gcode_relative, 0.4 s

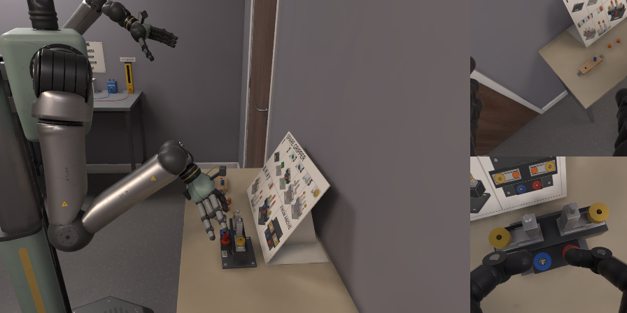R 422 -356 132, 51 -41 -76, -57 -82 5, 26, tips 0 -22 129, 23 102 129, 0 21 131, -23 100 131. L 449 309 527, 61 -56 -56, -79 -48 -38, 126, tips 0 76 145, 23 -74 147, 0 -74 147, -23 -74 147. Camera 76 -1025 657, 44 80 -41, 88 -47 3

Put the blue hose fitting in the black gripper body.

T1 G91 G1 X-1.3 Y46.2 Z5.8 A-1.9 B-4.4 C2.7 S26.1
